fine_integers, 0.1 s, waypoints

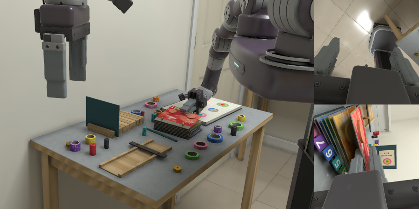R 251 -398 64, 45 87 -21, 11 18 98, 13. L 466 338 361, 0 0 -100, 0 -100 0, 94. Base. Camera 284 873 515, 6 -95 -32, -99 -8 6
25066,-39803,6379,5454,21760,17554,1259,46583,33770,36118,-31416,2,34,9400,0,0,0

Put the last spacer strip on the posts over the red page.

25084,-39764,6362,5384,21739,17584,1257,46586,33782,36114,-31424,1,16,9400,29,-8,-1
